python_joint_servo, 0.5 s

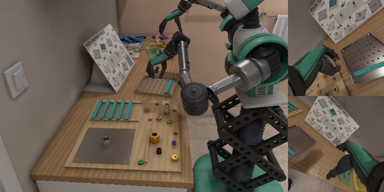R joints 75 99 -35 131 -88 80 -143, 400 -328 239, 0 0 -100, 100 0 0, 96, tips 15 -12 123, 21 106 124, 4 106 125, -13 107 122, -28 104 102. L joints 75 28 -63 122 40 -101 68, 465 2 115, 4 -2 -100, -99 12 -4, 20, tips 15 -29 124, 24 -65 126, 6 -65 126, -10 -41 66, -21 -39 59. Torso joints 213. Base. Camera 398 1110 625, 10 -87 -49, -99 -10 -3
right.servo_j([1.305, 1.727, -0.614, 2.295, -1.538, 1.397, -2.501])
right.gripper.move(0.096)
right.move_thumb(0.015, -0.012, 0.123)
right.move_index(0.021, 0.106, 0.124)
right.move_middle(0.004, 0.106, 0.125)
right.move_ring(-0.013, 0.107, 0.122)
right.move_little(-0.028, 0.104, 0.102)
left.servo_j([1.311, 0.483, -1.097, 2.126, 0.691, -1.770, 1.185])
left.gripper.move(0.020)
left.move_thumb(0.015, -0.029, 0.124)
left.move_index(0.024, -0.065, 0.126)
left.move_middle(0.006, -0.065, 0.126)
left.move_ring(-0.010, -0.041, 0.066)
left.move_little(-0.021, -0.039, 0.059)
torso.move(0.213)
base.move(0.000, 0.000, 0.000)

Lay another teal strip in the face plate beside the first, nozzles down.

right.servo_j([1.305, 1.726, -0.613, 2.294, -1.538, 1.398, -2.501])
left.servo_j([1.278, 0.696, -0.963, 2.026, 0.768, -1.625, 0.989])
left.move_thumb(0.015, -0.029, 0.125)
left.move_ring(-0.010, -0.041, 0.065)
